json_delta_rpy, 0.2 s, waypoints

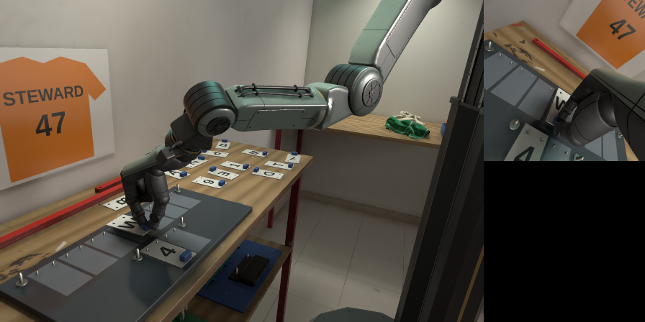R 615 375 51, 0 0 -100, 96 -29 0, 0, tips 19 42 148, 22 67 150, 8 54 76, -14 49 71. Base. Camera 349 906 381, 15 -93 -33, -98 -18 6

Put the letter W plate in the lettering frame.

{"arm": {"position": {"x": 0.6, "y": -0.1, "z": -1.6}, "rotation": {"roll": -0.1, "pitch": 0.0, "yaw": -1.7}, "thumb": {"thumb_x": 2.7, "thumb_y": 12.3, "thumb_z": -3.9}, "index": {"index_x": 2.0, "index_y": -13.0, "index_z": -4.8}, "middle": {"middle_x": 0.0, "middle_y": -0.9, "middle_z": 0.5}, "ring": {"ring_x": 0.0, "ring_y": 0.0, "ring_z": 0.1}}}
